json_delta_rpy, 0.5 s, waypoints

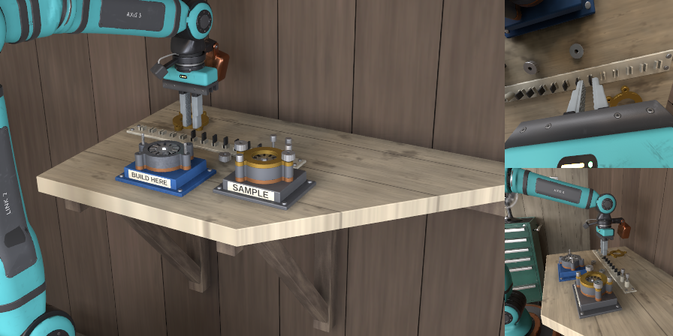R 548 -99 54, -1 0 -100, 10 100 0, 15. Camera -925 -918 712, 83 38 -42, 41 -91 -2

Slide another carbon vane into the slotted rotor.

{"arm": {"position": {"x": 5.5, "y": 0.9, "z": -18.4}, "rotation": {"roll": 0.0, "pitch": -0.6, "yaw": 0.0}}}
